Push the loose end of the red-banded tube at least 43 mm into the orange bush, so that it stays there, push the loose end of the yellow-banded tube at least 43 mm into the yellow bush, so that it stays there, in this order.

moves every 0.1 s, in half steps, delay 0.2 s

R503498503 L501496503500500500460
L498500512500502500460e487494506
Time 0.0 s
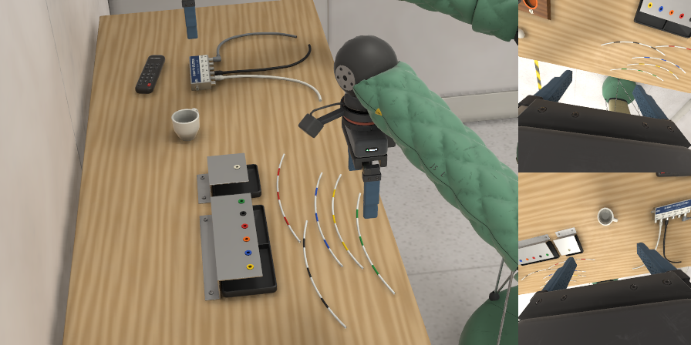C538 R455709651500600500491500600110e532707735 L528712507500600500491500600110e610712429

L491504529498504499460e480484510
L484512550497514497460e464468522
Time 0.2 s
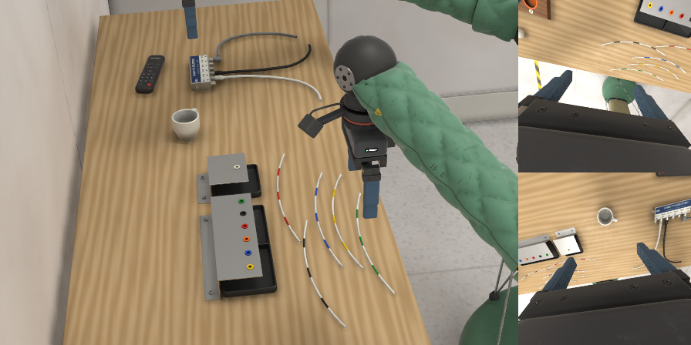C538 R455709651500600500491500600110e533707735 L528712507500600500491500600110e610712429

L477520566494526492468e450456530
L472526573493534489500e444444539
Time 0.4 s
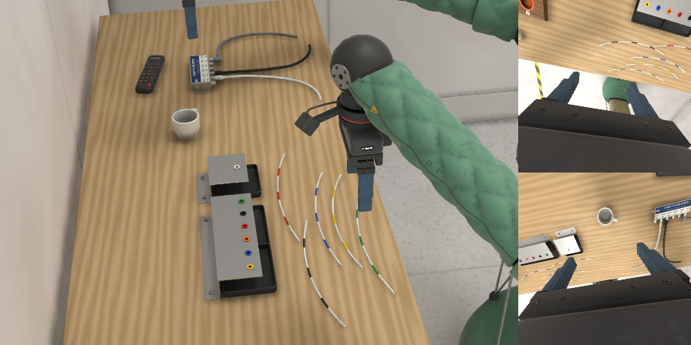C538 R455709651500600500491500600110e533707735 L526713510501600500493501600076e609710430

L472530575493536489500e440444544
L473532571492536491500e444446545
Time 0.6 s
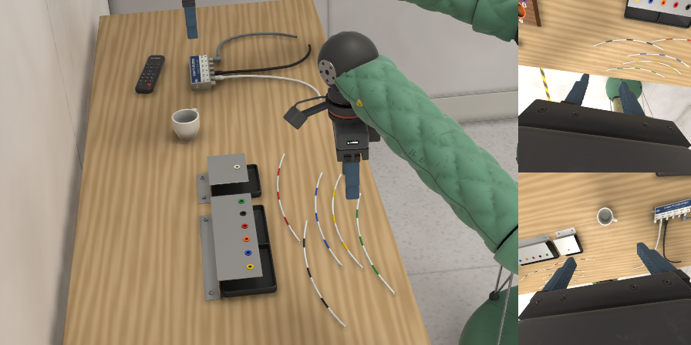C538 R455709651500600500491500600110e533707735 L524716517504600497505503600055e605705432

L475534572492538491500e441442553
L473536571492538491500e439442558
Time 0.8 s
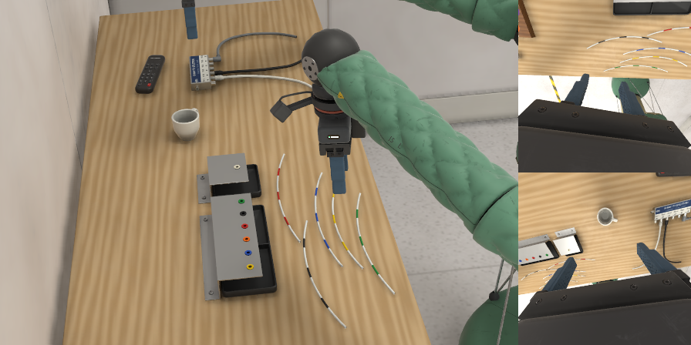C538 R455710651500600500491500600110e532707735 L520719525507600494517505598055e599699437

L473538571495536490500e430462562
L473542571493536489500e424482562
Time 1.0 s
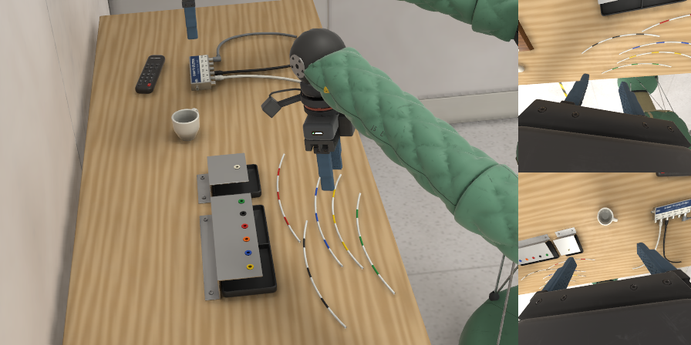C538 R455710650500600500491500600110e532707735 L518723532510599490531507595055e594693441

L474544567492538491500e429478565
L473548565492538491500e430478568
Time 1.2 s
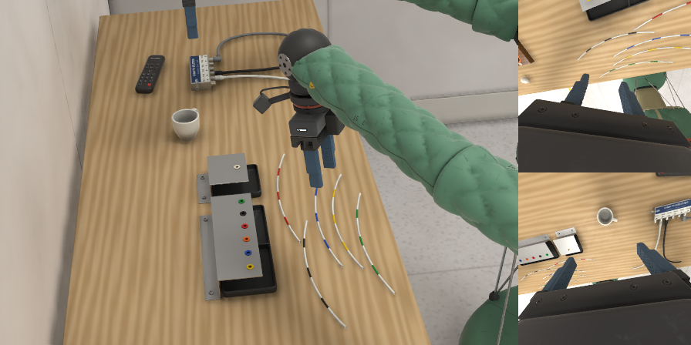C538 R455709651500600500491500600110e532707735 L514728539512598486543507590055e588687447

L476546562494536492500e431494564
L477548560495536490500e427510565
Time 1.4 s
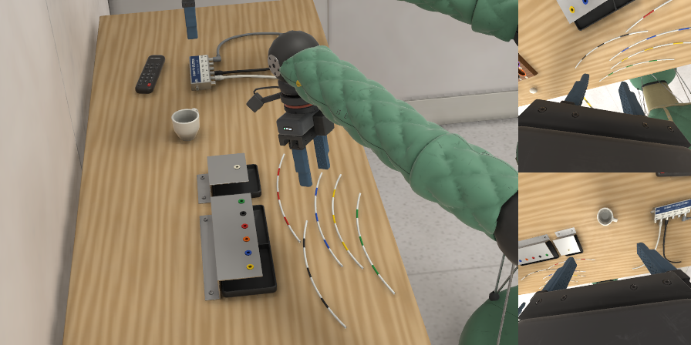C538 R455710651500600500491500600110e532707735 L511733546513597481556508583055e581685453

L478550556493538489500e433506567
L477552553493538489500e441484573
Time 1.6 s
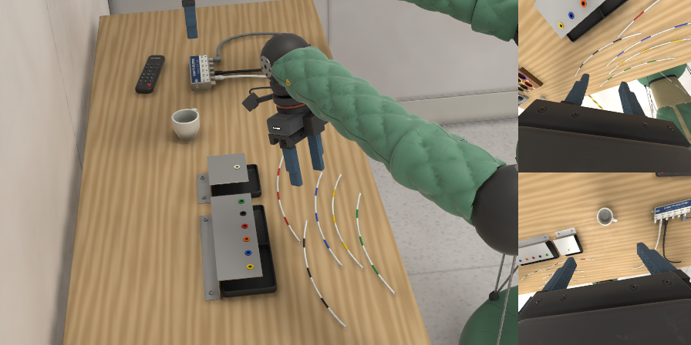C538 R455709651500600500491500600110e533707735 L509738552514596478566508575055e575683459

L480550550492538491500e446488569
L482550545492538491500e444510562
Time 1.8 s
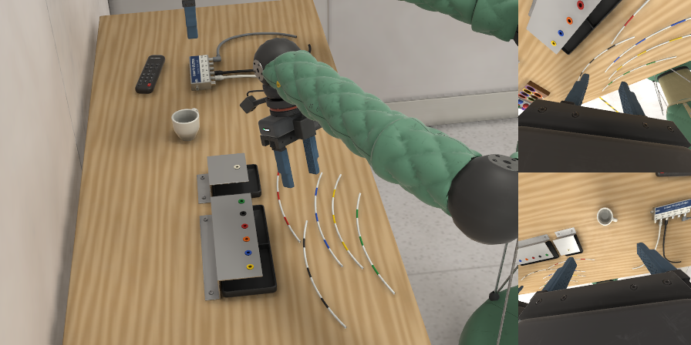C538 R455710651500600500491500600110e533707735 L506744558515595473576507565055e569683466

L483552539492536491500e444528556
L485552533494536492500e450530551
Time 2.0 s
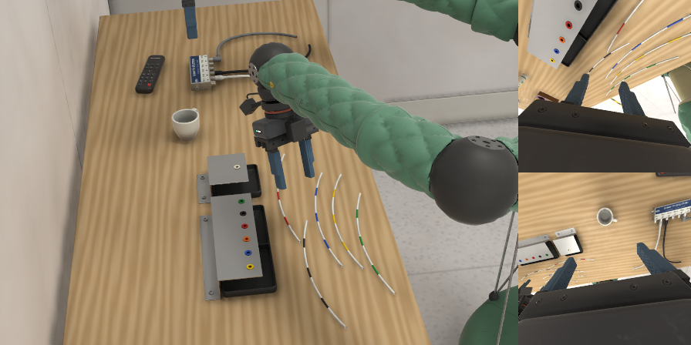C538 R455710651500600500491500600110e533707735 L504749563514594468584505553055e564681473

L486554529494536492500e453534548
L491544522496526492500e463530538
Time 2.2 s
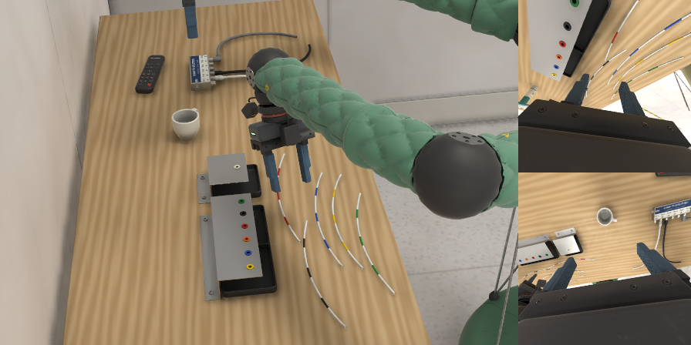C538 R455710651500600500491500600110e533707735 L502755567513592464591504542055e559682478

L495538517497516495500e469528532
L497522510498508499500
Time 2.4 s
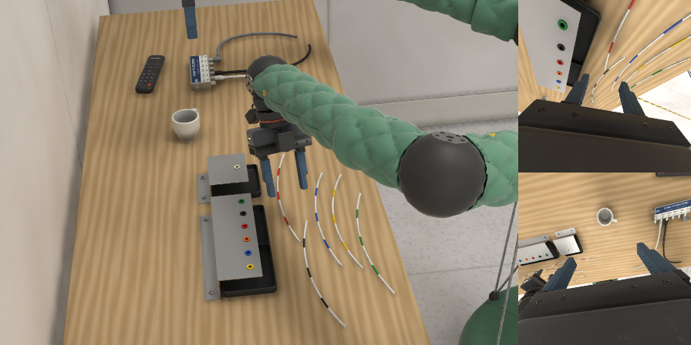C538 R455710651500600500491500600110e533707735 L500761570512591460595501530055e555685482

L501510503
hold
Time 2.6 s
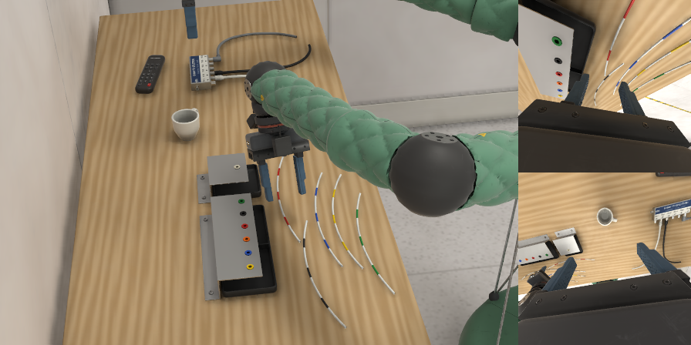C538 R455710651500600500491500600110e533707735 L499764572511591459597500526055e553687485

hold
hold
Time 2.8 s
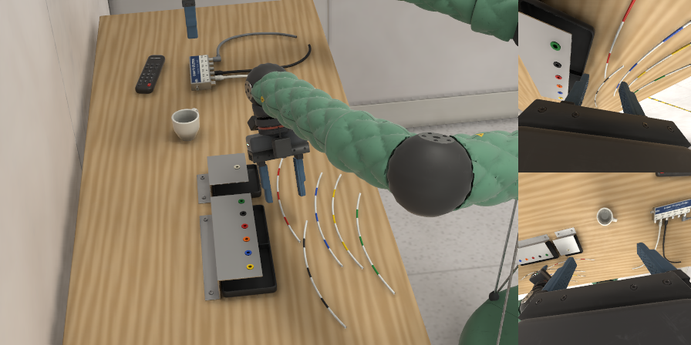C538 R455710651500600500491500600110e533707735 L499765572511590459597500525055e552687486

hold
hold
L503494497
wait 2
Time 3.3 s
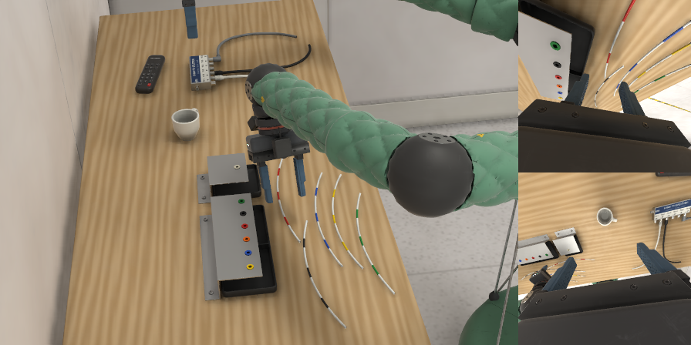C538 R455710651500600500491500600110e533707735 L499765572511590459597500526055e552687485

hold
L503510499500500500462
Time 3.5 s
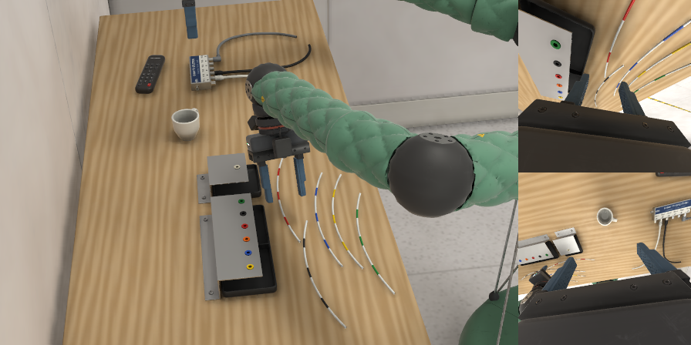C538 R455710651500600500491500600110e533707735 L499765572511590459597500526055e552687485

L503526497
L503540497501502498500
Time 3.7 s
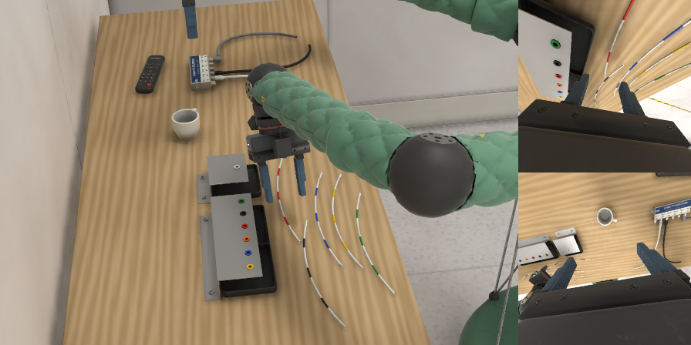C538 R455710651500600500491500600110e533707735 L499765572511590459597500526055e552687485

L503544497
L504544499e486530506
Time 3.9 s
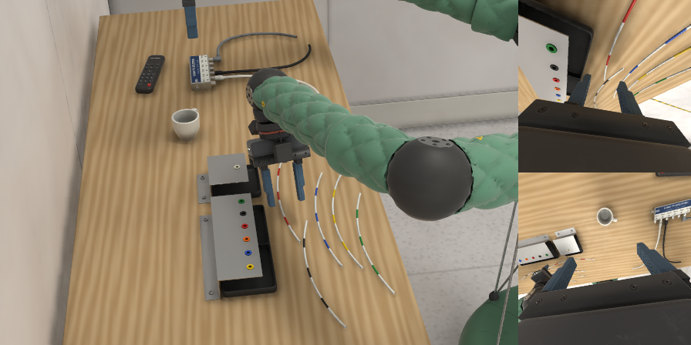C538 R455710651500600500491500600110e533707735 L500769571511590459597500525038e552689485

L504536499e487524506
L503524499e489520507
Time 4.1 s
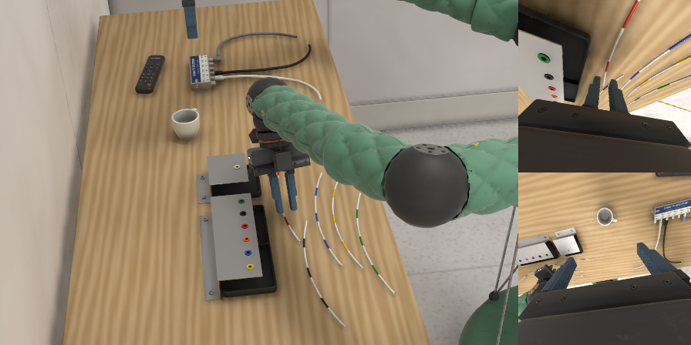C538 R455710651500600500491500600110e533707735 L500774571511590459597499525017e551692485

L503518499e490522505
L503514499e492516506
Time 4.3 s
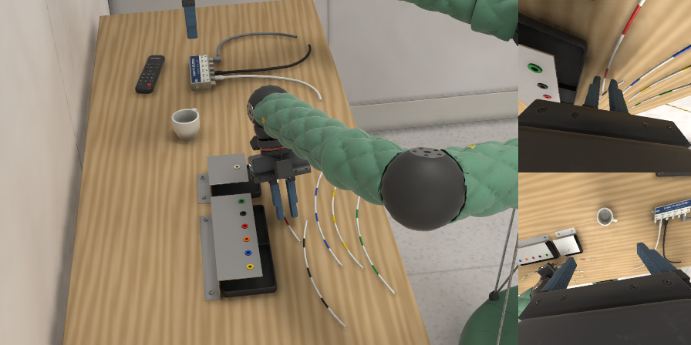C538 R455710651500600500491500600110e533707735 L500777571511590459597499525017e550693485

L503510499
hold
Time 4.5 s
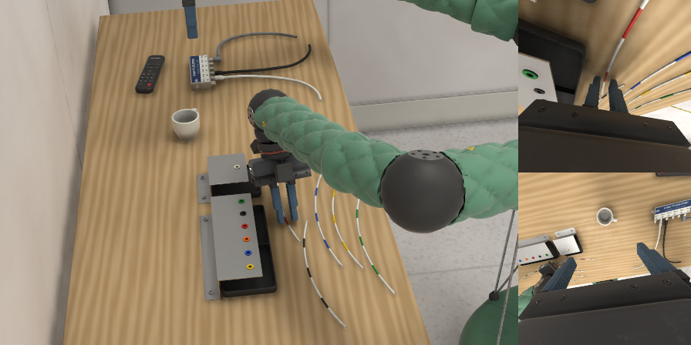C538 R455710651500600500491500600110e533707735 L500779571511590459597499525017e550694485

hold
L503502499502500501483
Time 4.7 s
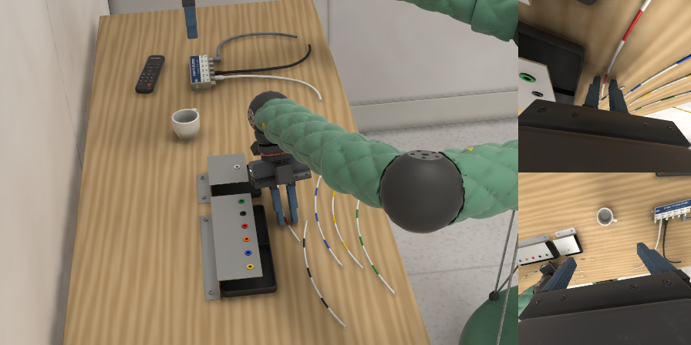C538 R455710651500600500491500600110e533707735 L500780571511590459597500525017e549694485

hold
hold
hold
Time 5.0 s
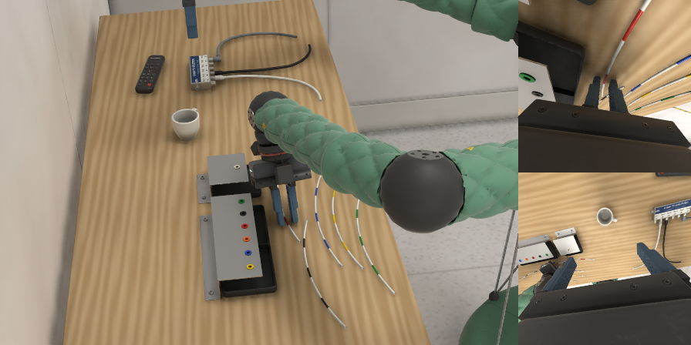C538 R455710651500600500491500600110e533707735 L500780571511591459597500525017e549695485

hold
L503502499
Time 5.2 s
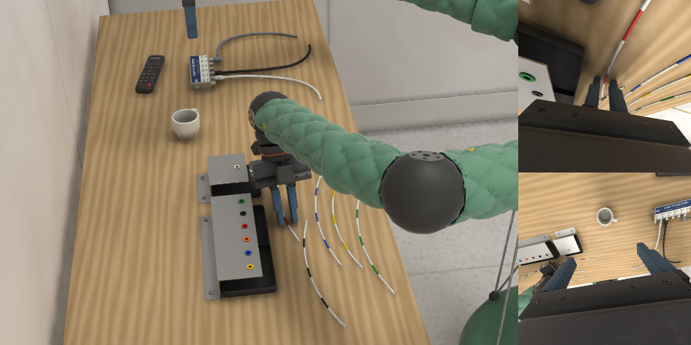C538 R455710651500600500491500600110e533707735 L500780571510591459597500525017e550695485

hold
hold
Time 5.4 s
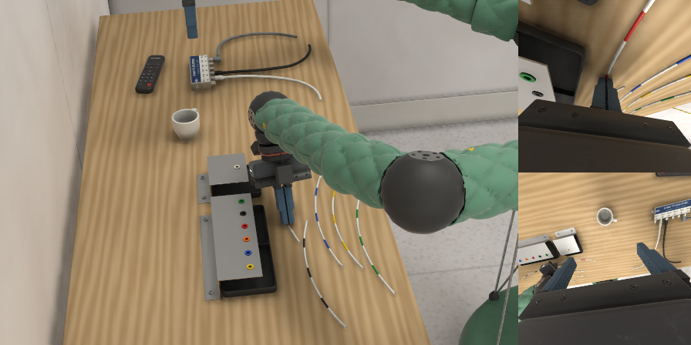C538 R455710651500600500491500600110e533707735 L500780571511591459597500525002e550695485

L504482499504506501500
L507462498510510501500
L508438496522512505500
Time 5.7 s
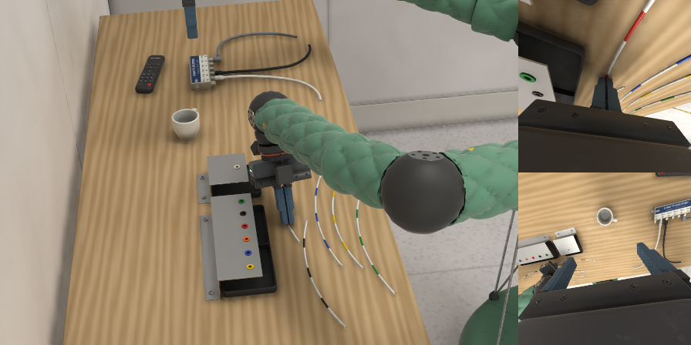C538 R455710651500600500491500600110e533707735 L500780571510591459597500525002e549695485

L506426494532512506500e540500439
L501424490537508508500e547504433
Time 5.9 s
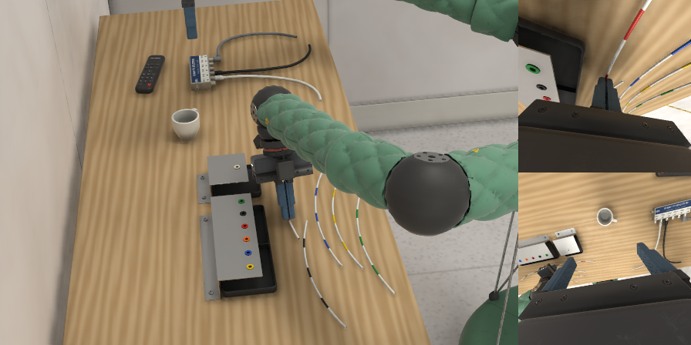C538 R455710651500600500491500600110e533707735 L500775571508593463598499520002e551694483

L494426487540502506500e547514433
L487438483540496506500e542522442
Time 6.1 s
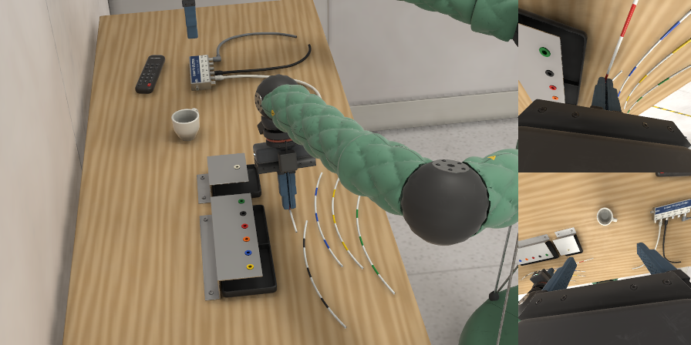C538 R455709651500600500491500600110e533707735 L501768571504597475599500516001e556693477

L479442481540490506500
L477450480536484507500
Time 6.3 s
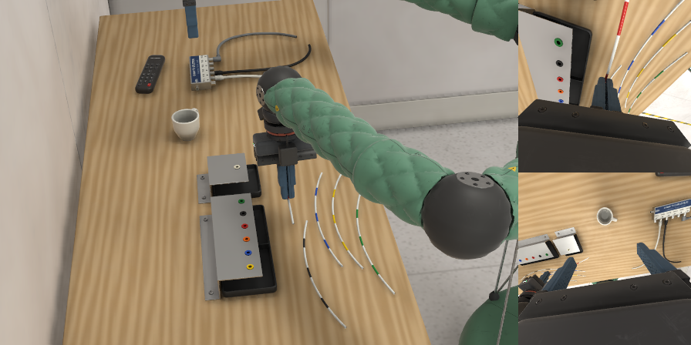C538 R455709651500600500491500600110e533707736 L500760569502599488599500516001e561693469

L473454479536480507500
L473462479533478508500
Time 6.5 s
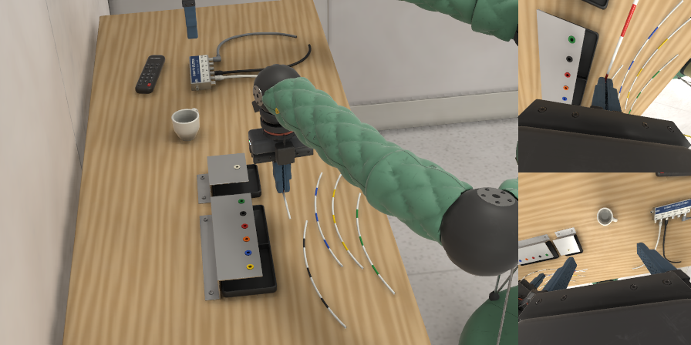C538 R455710651500600500491500600110e533707735 L497755567500600502598500520001e567695463

L472468476530476510500
L472474476530476512500e532528464
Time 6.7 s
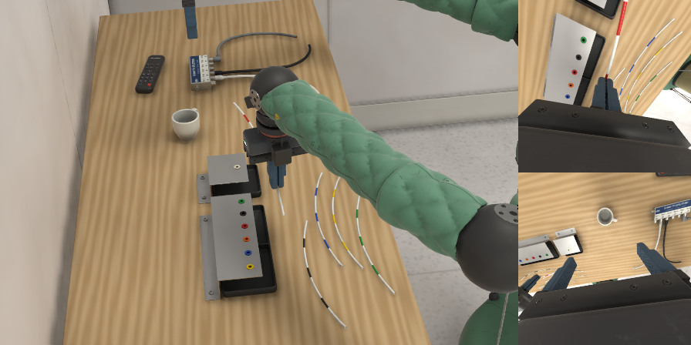C538 R455710651500600500491500600110e533707735 L494751565497599514596499527001e571697457

L471476474529476514500
L474478475529476514500
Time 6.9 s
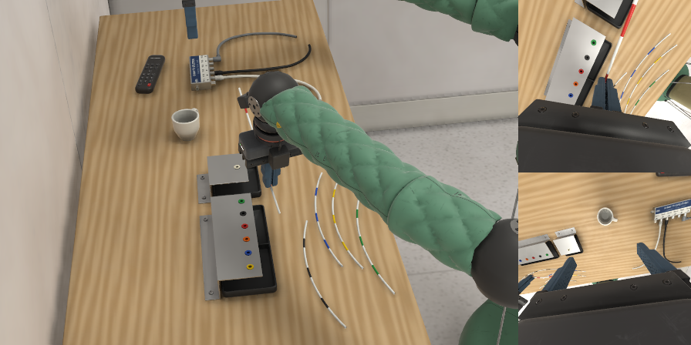C538 R455709651500600500491500600110e533707735 L491748563491597524593500536001e575700453

L476482476529476515500
L477488474528476517500
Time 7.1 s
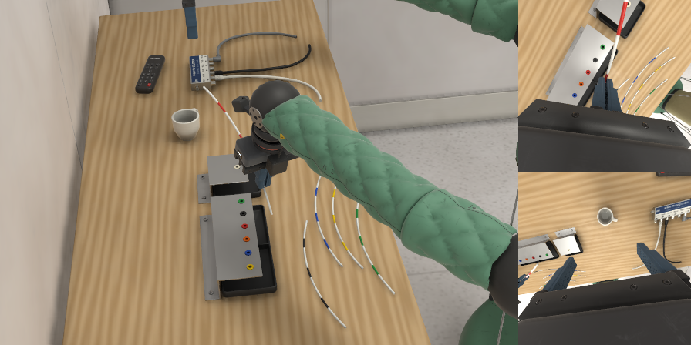C538 R455710651500600500491500600110e533707735 L488746560484593533590500543001e580702448

L477490474528476517500
L481494475527474519500
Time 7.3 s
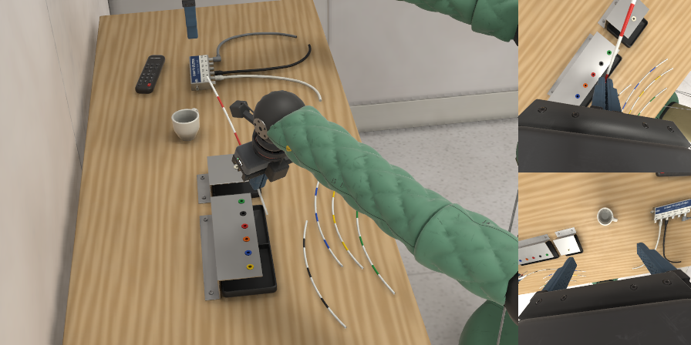C538 R455709651500600500491500600110e533707735 L485745557476588540586500551001e584706444

L486498479525476521500e539528470
L488500479524476522500
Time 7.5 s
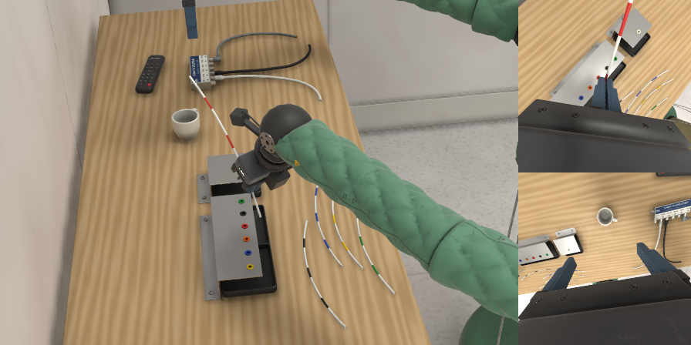C538 R455709651500600500491500600110e533707735 L483744554467582546581499558001e589709440

L492502480524476522500
L495510482524478522500
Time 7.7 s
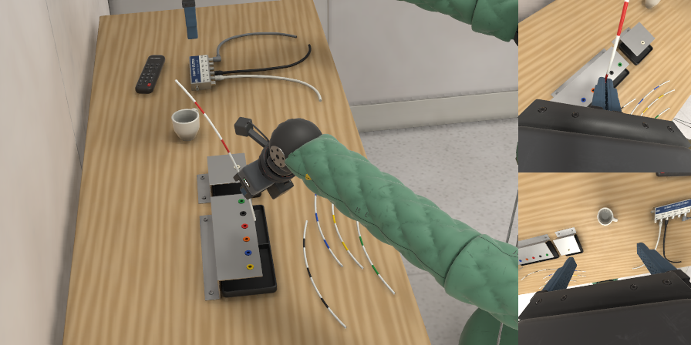C538 R455709651500600500491500600110e533707735 L481744552457575550576500565001e594712437

L499514483524482524500
L502522488519488521500
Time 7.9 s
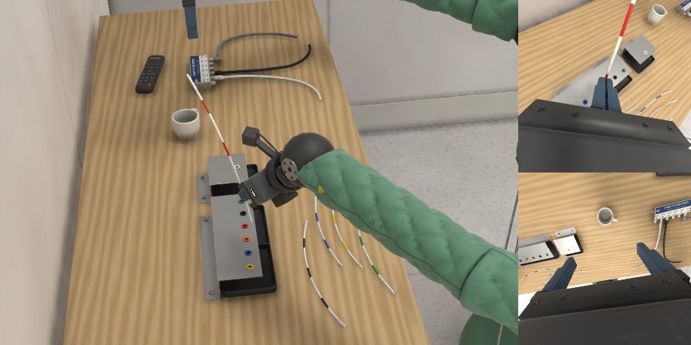C538 R455709651500600500491500600110e533707735 L480745550447567552570500572001e599714434

L500530494512492514500
L499528497
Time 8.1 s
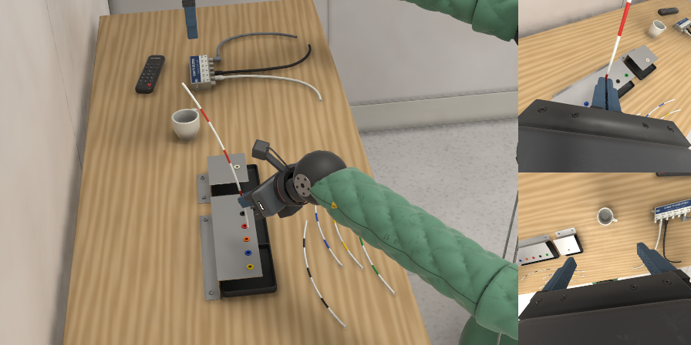C538 R455709651500600500491500600110e533707735 L480747548439558554565499576001e604718431

L500518500
L501506503
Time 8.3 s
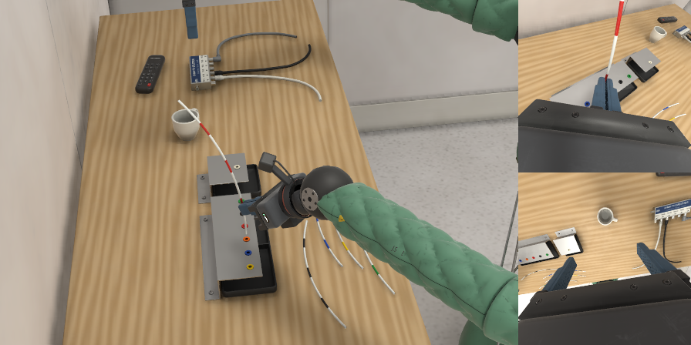C538 R455709651500600500491500600110e533707735 L480750547435553554564499577001e606721429

L503500503
hold
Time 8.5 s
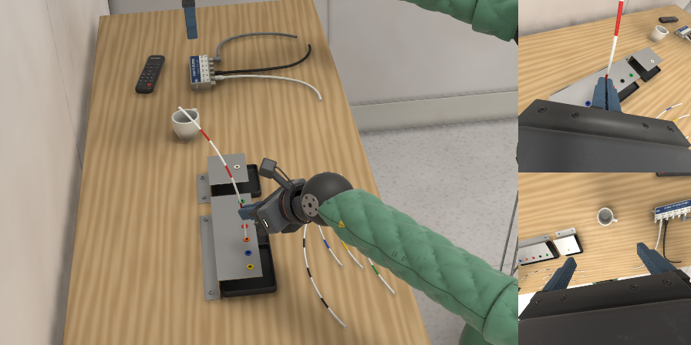C538 R455710651500600500491500600110e532707735 L480752547435553554564499577001e607723429

hold
hold
